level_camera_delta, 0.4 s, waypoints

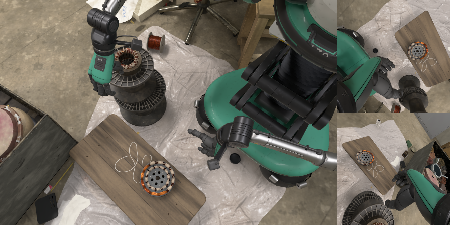R -186 682 440, 11 96 26, -41 28 -87, 60, tips 15 10 124, 21 84 125, 4 84 125, -13 85 122, -28 87 109. L 81 762 263, -65 58 50, -46 -82 35, 72, tips 15 -3 124, 21 -90 126, 3 -90 126, -13 -91 122, -28 -92 108. Camera 1181, -1 90 43, 100 2 0

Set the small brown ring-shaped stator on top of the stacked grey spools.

R520466469492505503501i500500500m500500500r500500500l500500500 L500500500500500500501t500500500i500500500m500500500r500500500l500500500
